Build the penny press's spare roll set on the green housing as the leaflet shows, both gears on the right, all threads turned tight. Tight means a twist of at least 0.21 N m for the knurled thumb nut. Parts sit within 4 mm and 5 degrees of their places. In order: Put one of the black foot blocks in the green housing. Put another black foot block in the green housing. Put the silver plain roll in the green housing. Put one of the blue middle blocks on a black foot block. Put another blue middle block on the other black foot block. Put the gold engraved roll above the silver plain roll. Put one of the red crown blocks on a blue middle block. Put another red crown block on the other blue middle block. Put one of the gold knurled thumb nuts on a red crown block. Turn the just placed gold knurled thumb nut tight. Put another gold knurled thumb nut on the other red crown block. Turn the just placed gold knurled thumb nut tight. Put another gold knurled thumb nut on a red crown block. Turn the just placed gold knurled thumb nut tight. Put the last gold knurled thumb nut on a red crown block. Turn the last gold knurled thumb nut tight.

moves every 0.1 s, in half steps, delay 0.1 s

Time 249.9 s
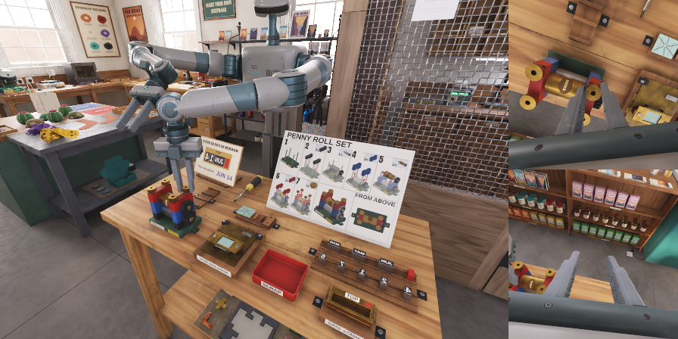C527 R394555430466558426409499541048e369500549 L445599408500600501597500476026e527523431

L502498501500656500500
L502498501499648502500
L502498501499610502500
hold
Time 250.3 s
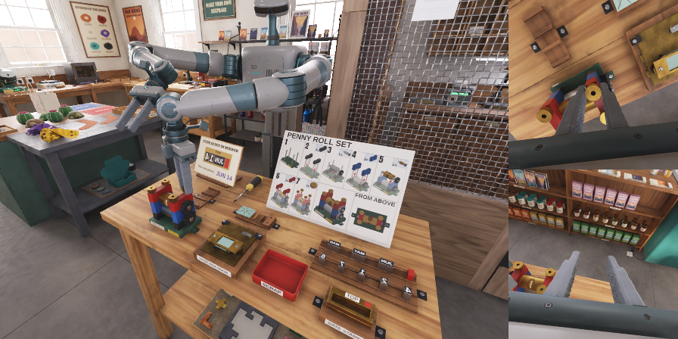C527 R394555430466558426409499541048e369500549 L445599408500600501552501415026e527523431

hold
hold
hold
hold
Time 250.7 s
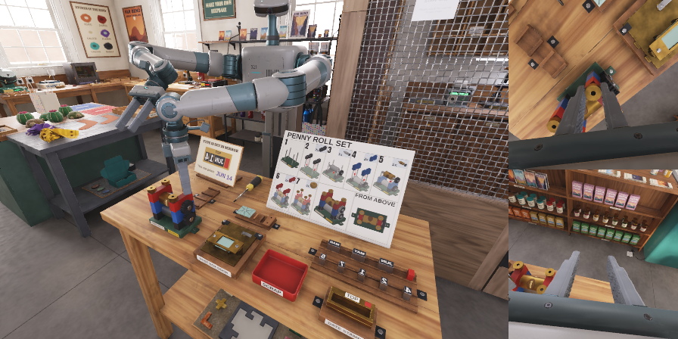C527 R394555430466558426409499541048e369500549 L445599408500600501542501409026e527523431

L502498501499492502510
L502498501499478502500
L504498501500440500500
L504498501500400500500
